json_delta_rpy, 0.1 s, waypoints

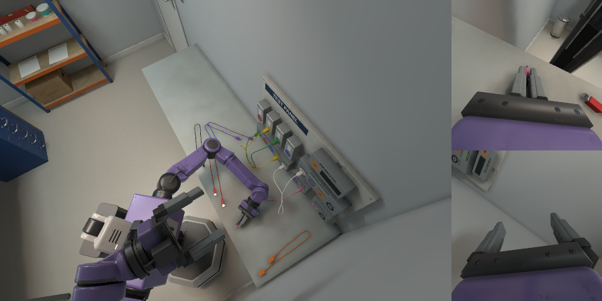R 406 61 785, 71 69 -16, -43 60 68, 94. L 403 162 18, -42 -76 -50, -87 49 0, 10. Base. Camera 510 -7 1235, -19 42 -89, 97 19 -12

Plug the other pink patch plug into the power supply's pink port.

{"right": {"position": {"x": 1.4, "y": 0.3, "z": -0.4}, "rotation": {"roll": -0.4, "pitch": 0.2, "yaw": 0.0}}, "left": {"position": {"x": 21.5, "y": -6.0, "z": 50.0}, "rotation": {"roll": 0.4, "pitch": -0.1, "yaw": 13.2}, "grip": 0.00}}
